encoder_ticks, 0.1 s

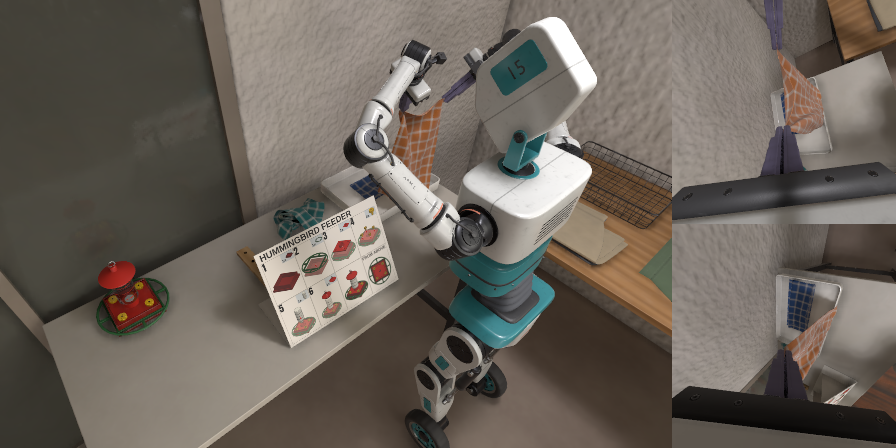R joints 83 57 -34 105 -84 99 -43, 488 -246 413, 48 44 -76, -87 11 -48, 2. L joints 129 22 -86 86 -69 79 -27, 486 -22 461, 40 -38 -84, -89 4 -45, 2. Torso joints 401. Base. Camera -314 923 1120, 56 -46 -69, -64 -77 0
2991,2700,1664,3239,1096,3173,1562,2,3512,2294,1064,3028,1262,2944,1741,2,401,0,0,2048

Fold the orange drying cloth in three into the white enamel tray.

3069,2667,1618,3199,1069,3228,1543,0,3507,2302,1057,3045,1236,2919,1750,0,401,0,0,2048
